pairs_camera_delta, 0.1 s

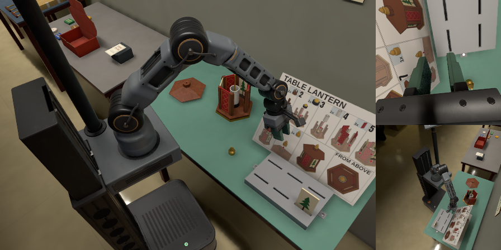R 340 31 980, 33 79 52, -73 56 -39, 28. Base. Camera 1754, -11 -66 -74

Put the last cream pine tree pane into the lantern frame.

position x=+11 y=+41 z=-34 rotation rx=-0.1 ry=+0.2 rz=+0.0 | base forward=+0 left=+0 turn_left=+0.0
